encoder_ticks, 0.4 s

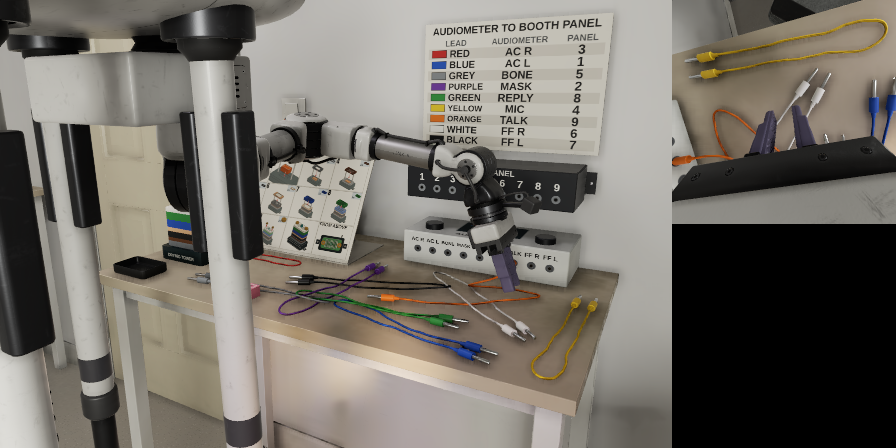R joints -15 95 95 110 -91 -63 -5, 609 -376 74, 1 -35 -94, -100 -1 0, 23. Torso joints 665. Base. Camera -361 -603 438, 82 51 -26, 52 -85 -1
1873,3131,3134,3294,1011,1334,1993,23,665,0,0,2048

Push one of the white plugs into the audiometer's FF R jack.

1909,3072,3110,3272,933,1271,2359,23,671,0,0,2048
